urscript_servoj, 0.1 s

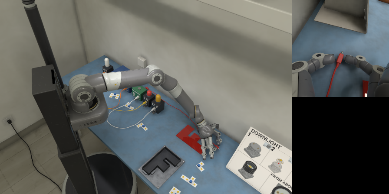R joints -1 87 -18 61 116 -33 40, 787 -291 10, 35 -69 -64, -83 -54 13, 22, tips 0 -25 157, 30 125 157, 0 20 160, -30 125 157. Torso joints 895. Base. Camera 76 -939 1324, 23 67 -71, 94 -33 -1
servoj([-0.0218, 1.5234, -0.3187, 1.0588, 2.0320, -0.5831, 0.7054])
rq_move(218)
set_thumb([0.000, -0.025, 0.157])
set_index([0.030, 0.125, 0.157])
set_middle([0.000, 0.020, 0.160])
set_ring([-0.030, 0.125, 0.157])
set_torso([0.895])
set_base([0.000, 0.000, 0.0000])

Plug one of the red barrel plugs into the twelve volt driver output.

servoj([-0.0249, 1.5242, -0.3238, 1.0645, 2.0215, -0.5683, 0.7138])
rq_move(215)
set_thumb([0.000, -0.026, 0.159])
set_middle([0.000, 0.021, 0.160])
set_ring([-0.030, 0.125, 0.156])
set_base([0.000, 0.000, 0.0002])
